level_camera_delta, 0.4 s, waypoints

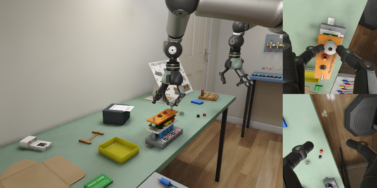R 512 252 1102, 0 100 1, 65 0 -76, 62, tips 0 -41 138, 23 102 129, 0 39 140, -23 101 131. L 137 280 853, 1 100 -1, 85 -1 -52, 21, tips 0 21 144, 23 -84 143, 0 -17 146, -23 -79 145. Base. Camera 428, 0 27 96, 100 1 0

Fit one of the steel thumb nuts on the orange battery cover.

R500500500500500500501t500500500i500500500m500501500r500502498 L500509500500500500485t500488495i500495496m500518493r500499500 B500500500
